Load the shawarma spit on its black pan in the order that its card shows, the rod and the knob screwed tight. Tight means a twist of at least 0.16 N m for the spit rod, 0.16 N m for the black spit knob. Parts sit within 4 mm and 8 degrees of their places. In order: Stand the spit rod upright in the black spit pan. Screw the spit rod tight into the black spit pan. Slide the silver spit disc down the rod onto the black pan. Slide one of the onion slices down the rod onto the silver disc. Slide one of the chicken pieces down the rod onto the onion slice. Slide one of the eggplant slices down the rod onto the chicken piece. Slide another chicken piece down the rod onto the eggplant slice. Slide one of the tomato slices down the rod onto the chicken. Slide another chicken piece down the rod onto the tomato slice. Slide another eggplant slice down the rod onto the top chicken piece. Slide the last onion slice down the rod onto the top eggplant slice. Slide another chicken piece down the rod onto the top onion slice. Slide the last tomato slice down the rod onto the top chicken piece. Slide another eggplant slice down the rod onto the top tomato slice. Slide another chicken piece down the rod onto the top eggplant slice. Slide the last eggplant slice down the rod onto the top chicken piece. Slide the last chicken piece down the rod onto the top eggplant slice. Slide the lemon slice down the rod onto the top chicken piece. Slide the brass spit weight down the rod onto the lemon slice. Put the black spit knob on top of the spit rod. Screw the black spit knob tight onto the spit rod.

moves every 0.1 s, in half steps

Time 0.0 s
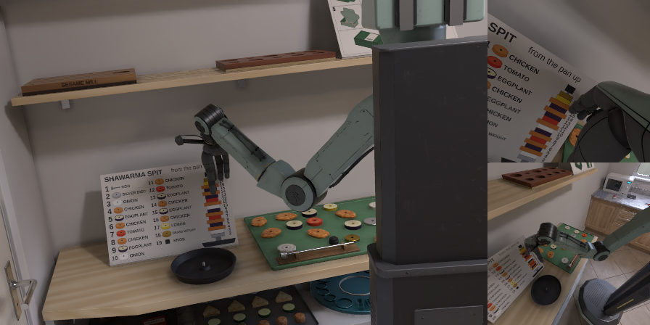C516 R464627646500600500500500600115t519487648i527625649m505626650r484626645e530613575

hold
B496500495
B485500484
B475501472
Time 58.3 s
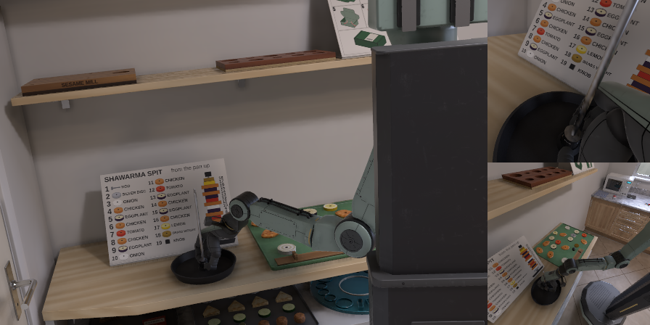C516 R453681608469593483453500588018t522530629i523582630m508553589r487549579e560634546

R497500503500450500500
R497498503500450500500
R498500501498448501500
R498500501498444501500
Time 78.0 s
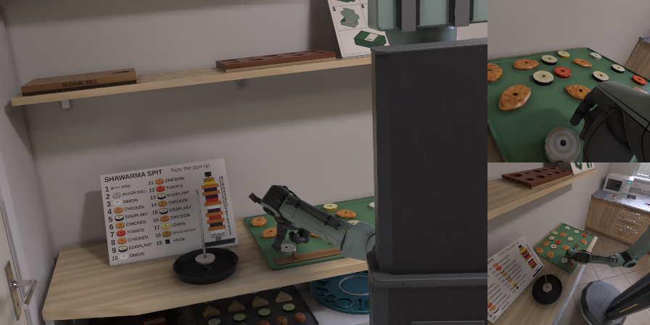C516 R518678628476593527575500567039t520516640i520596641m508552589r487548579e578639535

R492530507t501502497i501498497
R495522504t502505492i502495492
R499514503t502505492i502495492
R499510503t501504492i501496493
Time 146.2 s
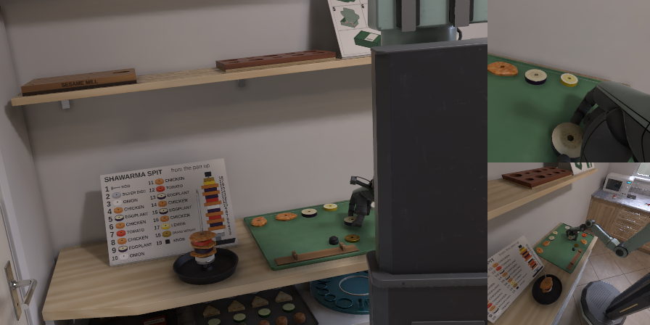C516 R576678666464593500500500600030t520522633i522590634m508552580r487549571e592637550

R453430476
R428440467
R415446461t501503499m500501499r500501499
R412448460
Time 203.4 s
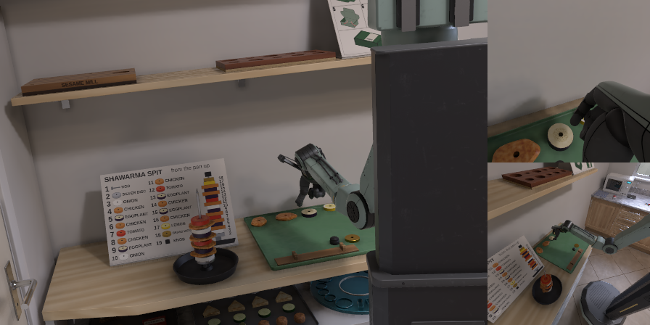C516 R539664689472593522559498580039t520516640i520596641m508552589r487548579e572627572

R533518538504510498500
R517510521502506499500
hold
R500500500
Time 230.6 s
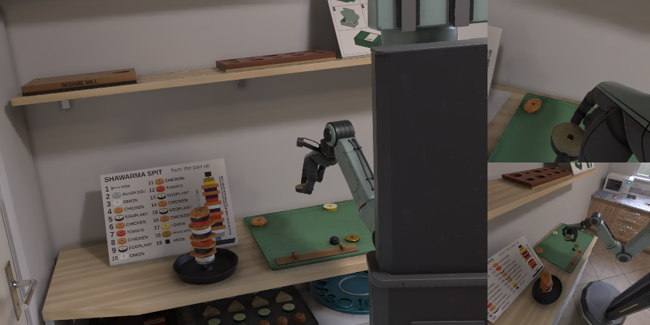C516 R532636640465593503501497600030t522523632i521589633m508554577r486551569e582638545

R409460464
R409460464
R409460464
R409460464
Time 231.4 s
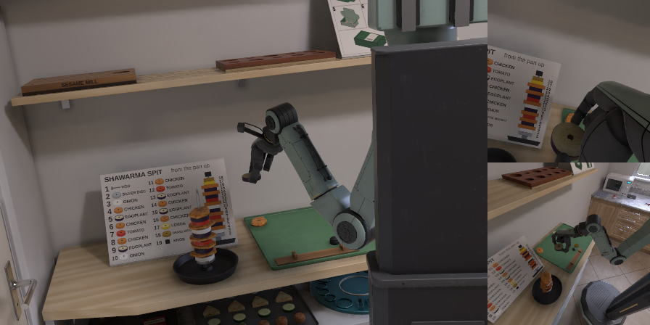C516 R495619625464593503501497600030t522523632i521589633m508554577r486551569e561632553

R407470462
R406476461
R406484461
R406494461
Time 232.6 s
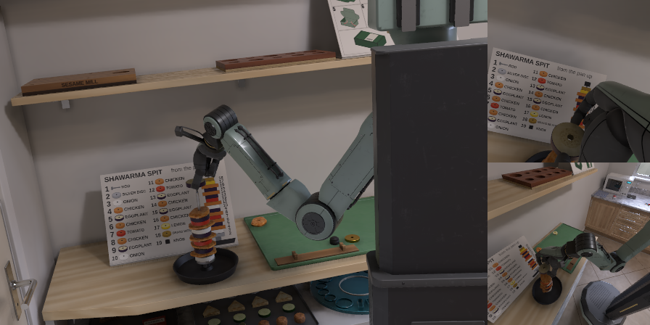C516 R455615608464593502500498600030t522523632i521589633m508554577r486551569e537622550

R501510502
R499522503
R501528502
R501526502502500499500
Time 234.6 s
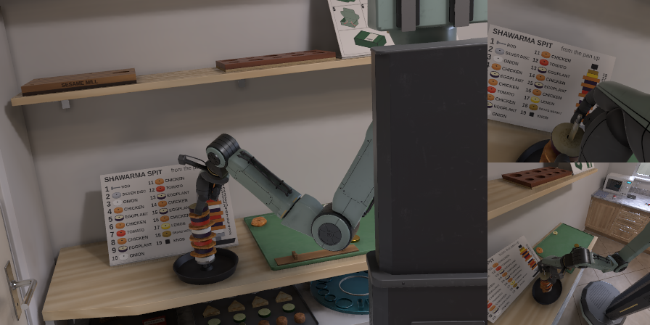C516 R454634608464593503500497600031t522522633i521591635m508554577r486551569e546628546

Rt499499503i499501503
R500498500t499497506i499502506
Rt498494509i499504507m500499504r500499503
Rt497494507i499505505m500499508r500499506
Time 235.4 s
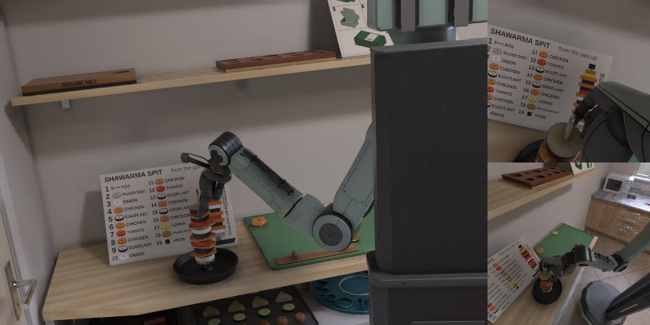C516 R458633609464593502500498600046t518511645i519599647m508552588r487549578e547629546

R565500521496504502500t501494504i500508504m500500502r500499502
R573510541496506502500i500507502r500500501
R562524567497510499500t503497501i500503501
R549536584499514498500
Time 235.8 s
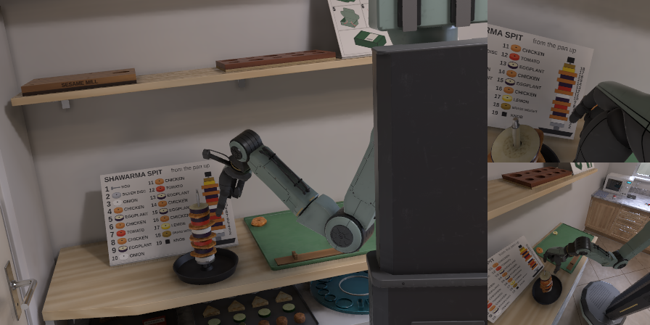C516 R472636620464593502506500600055t521506649i519608650m508552589r487548579e554631548

R542540591502514499500t500499500i500499500
R540540592502514499500
R542540591502516499500
R542538591503516501500
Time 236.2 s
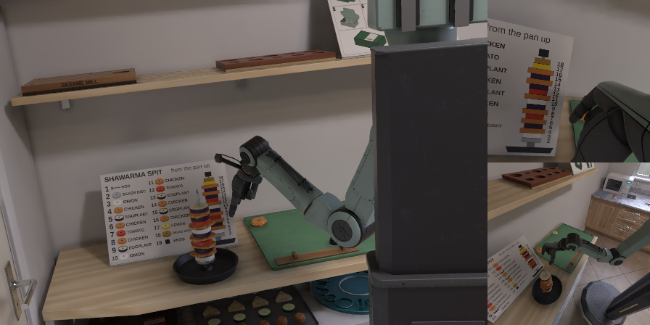C516 R480644638465594505515500599055t520505649i519607650m508552589r487548579e557631554

R540538592504516500500
R540540592504516498500
R540540592502516499500
R539538590503516501500
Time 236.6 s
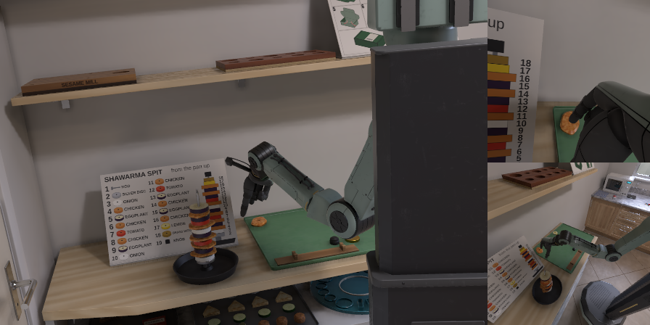C516 R490654661466593511528499596055t520505648i519607650m508552589r487548579e558629561

R539540590504514500500
R539538590504514498500
R537538586502516499500
R530532572503514501500
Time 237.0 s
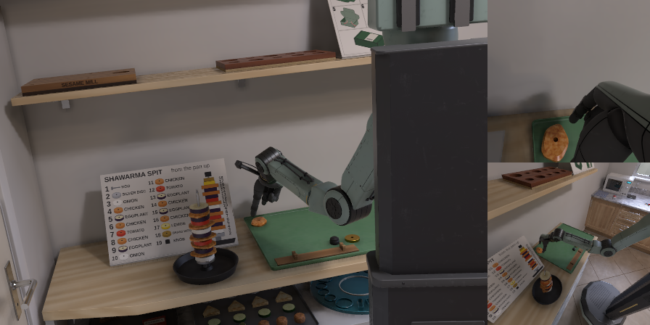C516 R497662679468593514537499593055t520505648i519607650m508552589r487548579e557624571

R520522550504508500500
R511512528504504498500
hold
R501498502
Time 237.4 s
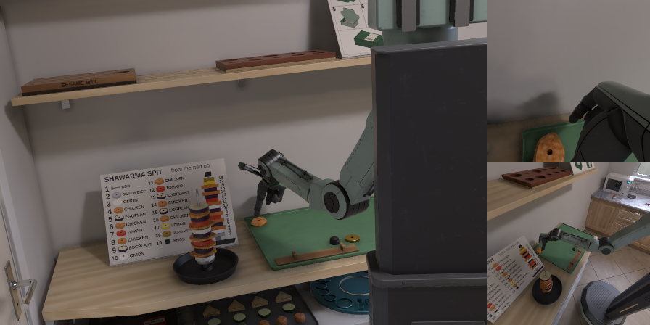C516 R501666686468593517541497591055t520505648i519607650m508552589r487548579e557621575

hold
hold
R494514502
R489528505
R486540508
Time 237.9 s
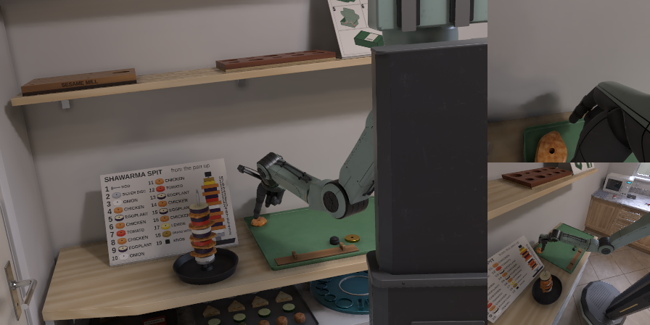C516 R500669687468593517541497591055t520505648i519607650m508552589r487548579e556621576

R484546509
R485542506
R489530505
R496520502
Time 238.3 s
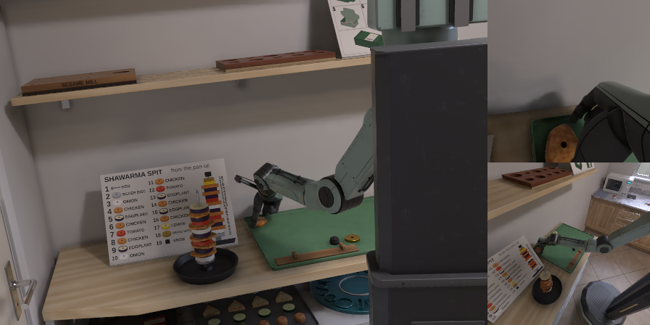C516 R496678688469593517541497591055t520505648i519607650m508552589r487548579e554618578

R500510500
Rt499505501i500498500
R500510500t499506499i500497500
Rt499506500i500497500
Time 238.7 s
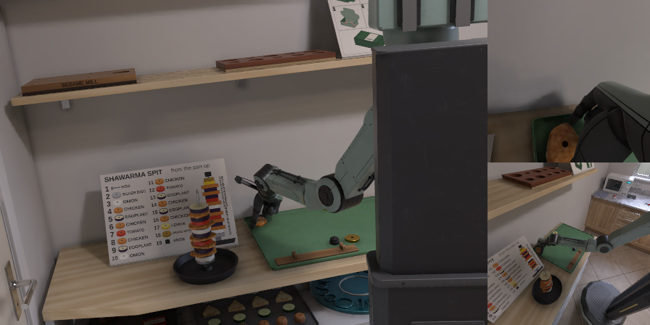C516 R496678689468593517540498591054t520505649i519605650m508552589r487548579e554618579

Ri500496500
Rt499506498i500496498
Ri500498498
Rt499508501i500497500m500500499r500500499
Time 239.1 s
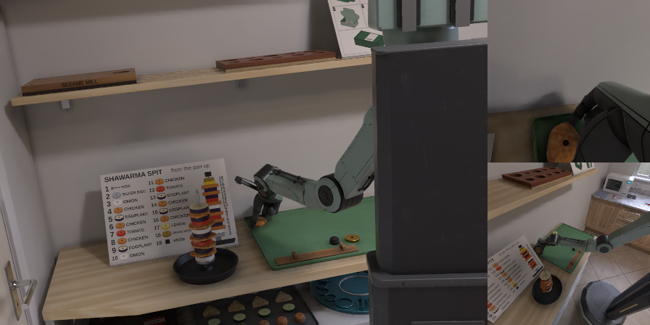C516 R496678688468593516541498591048t521509647i519601648m508552589r487548579e554618579

Rt499509502i501494501m500500496r500500496
hold
Rt500509499i501493500m500500496r500500496
Rt499508499m500500496r500500497
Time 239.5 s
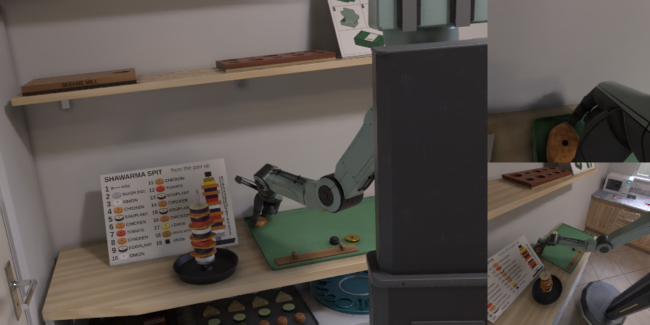C516 R496678688468593516540498591046t521511648i520600650m508553585r487548575e554618579

R500508500m500500496r500500497
Rm500500496r500501497
Rm500500496r500501497
hold
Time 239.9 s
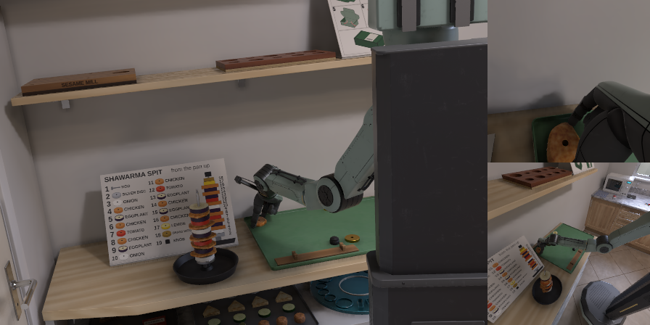C516 R496678689468593517541498591046t521511648i520599650m508553579r487549571e554618579

R502500499m500501497r500501498
R506486498
R503462492
R501434482500498500500t501507499i500494500r499501499
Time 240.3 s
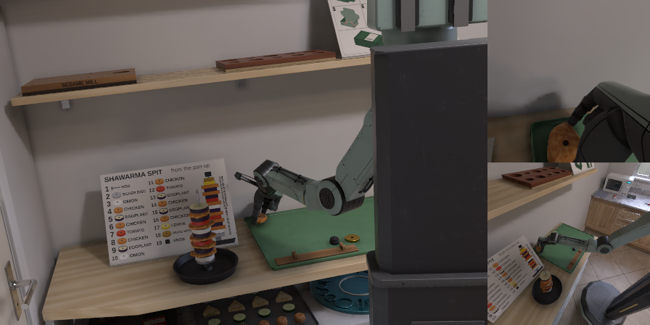C516 R497673687468593517541497591046t520511648i520600650m508554577r487550569e555619577

R493422466500496500500
R478420451500492500500
R466424438500488500500
R463426435500488500500
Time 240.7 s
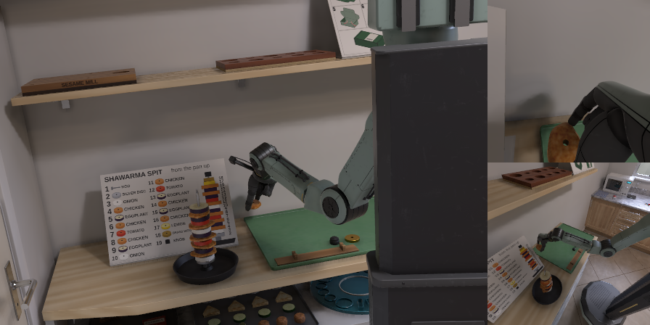C516 R493657678467593516536497593046t520512647i519600650m508554577r486551569e555623571

R462428433497488499500
R461426432497488499500
R461428432498488501500
R462428433498488501500
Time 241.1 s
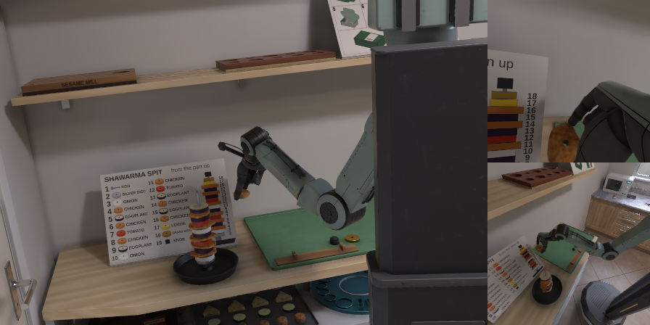C516 R483639661466593513527497596046t520512647i519600650m508554577r486551569e553624566

R462428433499488498500
R461426432499486498500
R461426432498486501500
R461428432498488501500
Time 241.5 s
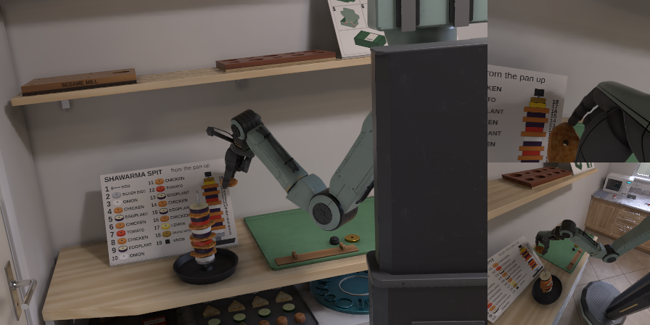C516 R475623646465593510518496598046t520512647i519600650m508554577r486551569e547623564

R460432430497488499500
R458440424497486499500
R453454418498486501500
R451470412498488501500
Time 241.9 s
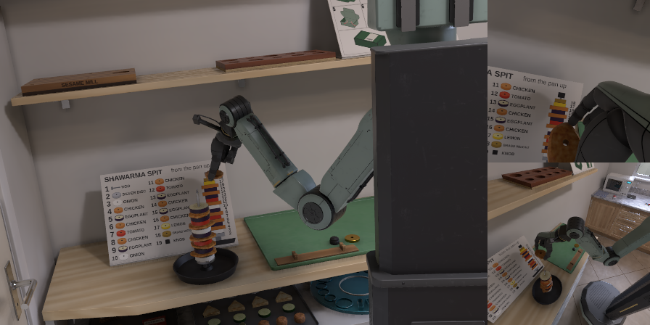C516 R465612628464593506509497600046t520512647i519600650m508554577r486551569e540620560

R452484409499488498500
R454496413499488498500
R462506429498490501500
R476506452498492501500
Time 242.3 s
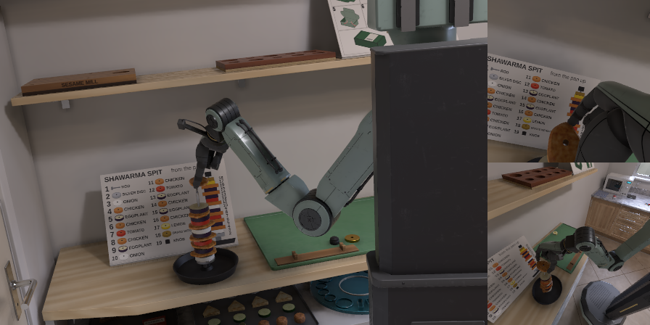C516 R456611611464593503501497600046t520512647i519600650m508554577r486551569e536621553

R488502475
R497500493
hold
R500500500
hold
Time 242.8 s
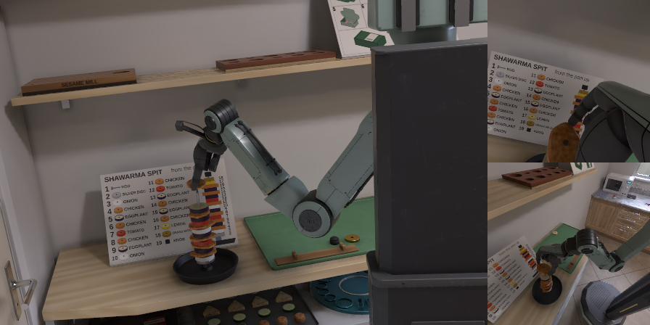C516 R455611609464593503500497600046t520512647i519600650m508554577r486551569e535621551

R499504498
R501512497
R501520497
R500526500
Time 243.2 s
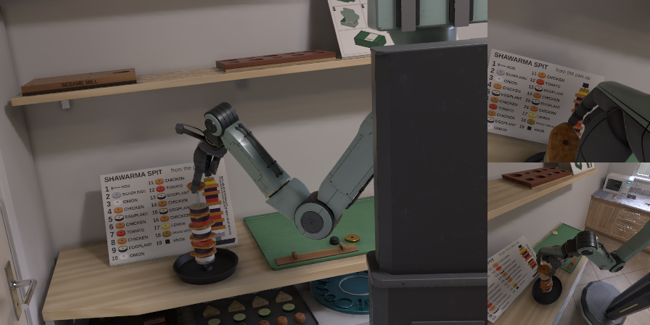C516 R455614608464593502500497600046t520512647i519600650m508554577r486551569e537622550

R500522500t501506500
R502512504
R501502502
R503500497
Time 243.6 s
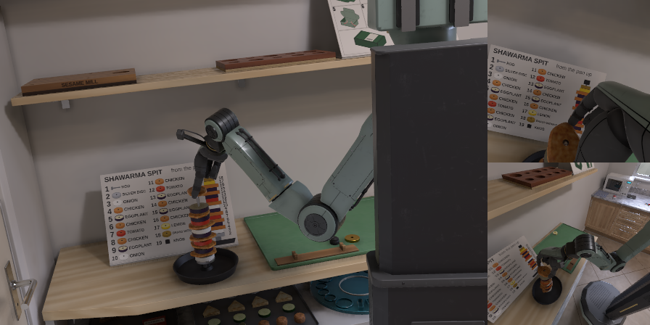C516 R455617609464593502500497600046t521512647i519600650m508554577r486551569e538623550

R502500495
R497500497
R496506500
R498512501
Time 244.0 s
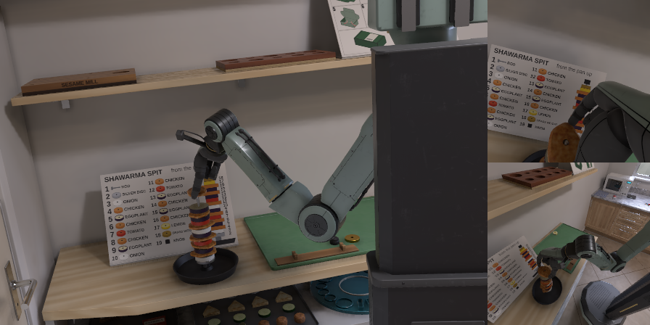C516 R455618608464593503500497600046t521512647i519600650m508554577r486551569e538623549

R503524501
R502538499
R502540499
R500528500
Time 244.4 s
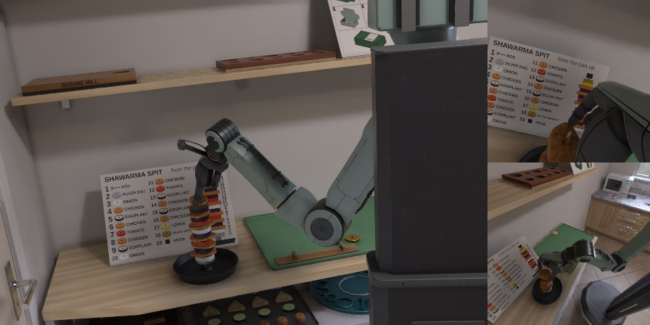C516 R455625608464593502500497600046t521512647i519600650m508554577r486551569e542626548

R500516500t500503500i500497500
R500504500t500501500i500500501
R500496500t502499500i500501500
R500492500
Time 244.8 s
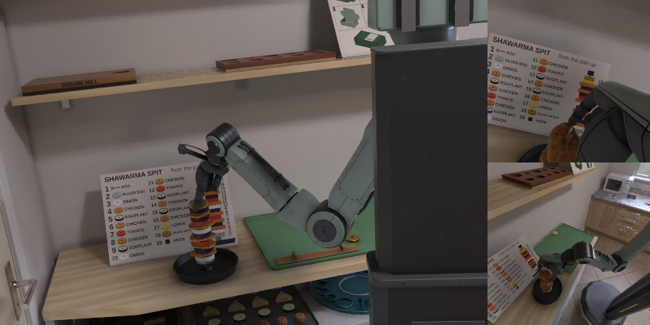C516 R455627608464593502500497600047t521511647i519602650m508554577r486551569e543626547

Rt501498501i500501500
Rt499499500
Rt498495500i500505500m500499503r500499503
Rt498495501i500505500m500499507r500499506
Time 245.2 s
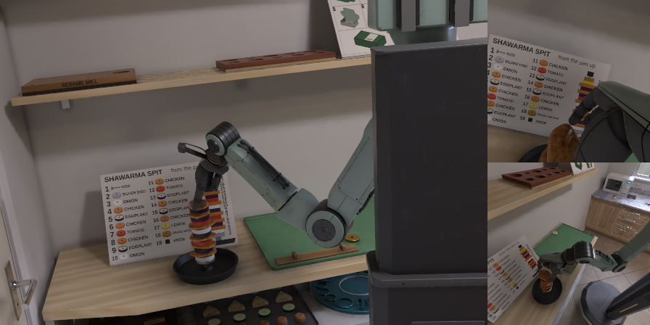C516 R455626608464593502500497600050t521509648i519604650m508553578r486551569e543626548

Rm500500507r500499506
Rt499498501m500500507r501499506
R509498501m500500506r501499505
R522496500
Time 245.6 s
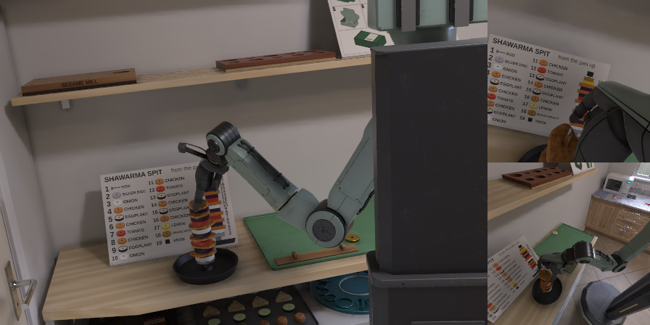C516 R455626608464593502500497600057t520504649i519607650m508553586r486549576e543626547

R543496506498502501500r500499502
R569496515496506500500m500500501
R584506531496512500500t500503500i501498500r500500501
R582516548498518501500t500507500i501494500
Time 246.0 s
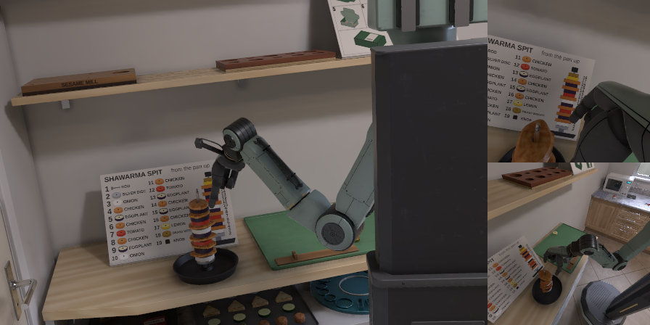C516 R469626612464593502505499600056t520505649i519607650m508552589r487548579e550630548

R577526561499522498500t500509496i500491494
R570532566499524498500t500510489i500489488
R567532568500526500500t501508492i500494495
R569532569502528499500t500504502i500498502m500500498r500500498
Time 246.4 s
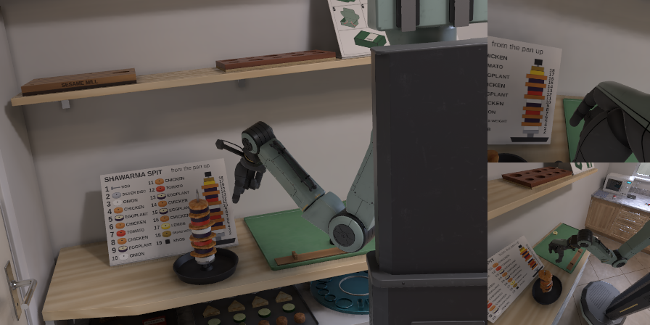C516 R486632627465593508523500597037t520517640i520595641m508552589r487549580e558632550

R571532568502528499500t500499501i500500497m500500501r499500500
R569530569502526499500t500501495i501499496m500500501r500500501
R569530569501526497500t500503494i500499499m499500500r500500499
R569532569501528497500t499499497i500501499m499500500r500500501
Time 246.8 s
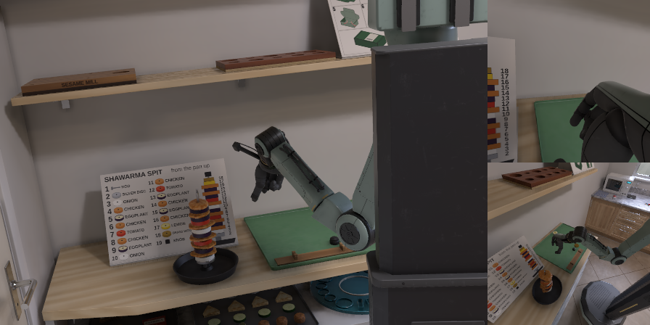C516 R502639642467593515542500591035t520519639i520594640m508552590r487549580e563633553

R567532570502528499500t500500498m500500501
R568530567502526499500t500501500i500498498m501500499r500500499
R568530567504526498500t500500498i500500498m501500500r501500500
R567530570504528498500t500501500i500499500r500500499
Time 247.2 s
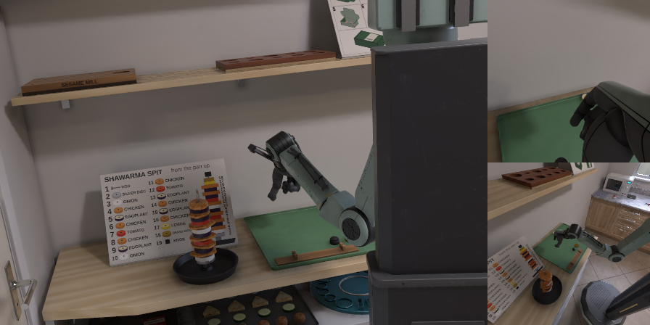C516 R517646658471593522559499580034t520519638i520593639m508553589r487549579e565632557

R567530570502528499500t500503499i500497499m500500498r500500498
R567530570502526499500t500499500i500501500m499500500r500500501
R567532570501526497500t500502499i500498499m500500499r500500499
R567530570501526497500t500503499i500497499m500500496r500500497
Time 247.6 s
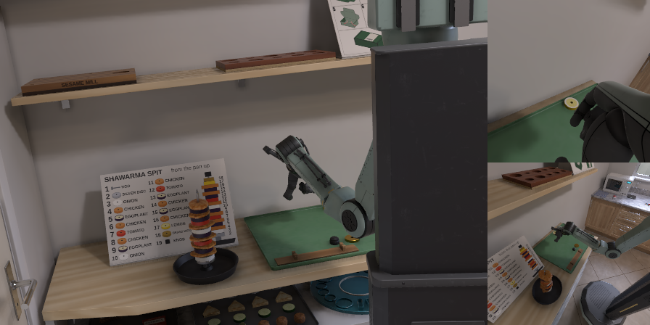C516 R533654674477593527574499567033t520520637i520593638m508552588r487548579e567630565

R567530570502528499500m500500496
R567530570502528499500t501498498i500502498m500500502r500500502
R567530570502526499500t501498500i500502500m500500504
R567530570502526499500t501496499i500503499m500500504
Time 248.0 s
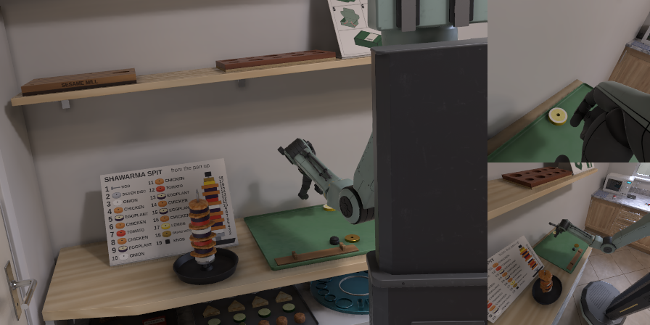C516 R548661690483593531586499550032t521521635i521592637m508552588r487548579e567625575

R565530569501526497500
R561530564501524497500t500499499i500501499
R549526551502520499500
R531518535502514499500
